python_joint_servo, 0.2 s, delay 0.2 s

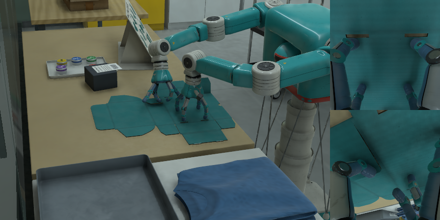R joints 88 9 -71 20 -71 72 89, 623 -4 825, 1 44 -90, -41 82 40, 40, tips 0 -27 111, 95 0 109, 0 27 111, -94 0 110. L joints 80 27 -68 71 -100 89 103, 536 89 814, 0 0 -100, 71 71 0, 105, tips 0 59 123, 59 0 123, 0 -59 123, -59 0 123. Torso joints 357. Base. Camera 1047 1610 1629, -23 -86 -45, -97 25 2
right.servo_j([1.537, 0.156, -1.243, 0.358, -1.235, 1.254, 1.547])
right.gripper.move(0.040)
right.move_thumb(0.000, -0.027, 0.111)
right.move_index(0.095, 0.000, 0.109)
right.move_middle(0.000, 0.027, 0.111)
right.move_ring(-0.094, 0.000, 0.110)
left.servo_j([1.402, 0.478, -1.193, 1.236, -1.738, 1.551, 1.795])
left.gripper.move(0.105)
left.move_thumb(0.000, 0.059, 0.123)
left.move_index(0.059, 0.000, 0.123)
left.move_middle(0.000, -0.059, 0.123)
left.move_ring(-0.059, 0.000, 0.123)
torso.move(0.357)
base.move(0.000, 0.000, 0.000)

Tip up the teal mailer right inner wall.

right.servo_j([1.579, 0.432, -1.276, 0.745, -1.251, 1.327, 1.831])
right.move_index(0.097, 0.000, 0.108)
right.move_middle(0.000, 0.026, 0.111)
right.move_ring(-0.097, 0.000, 0.108)
left.servo_j([1.382, 0.469, -1.212, 1.234, -1.762, 1.526, 1.796])
left.gripper.move(0.101)
left.move_index(0.038, 0.000, 0.124)
left.move_middle(0.000, -0.056, 0.125)
left.move_ring(-0.051, 0.000, 0.125)
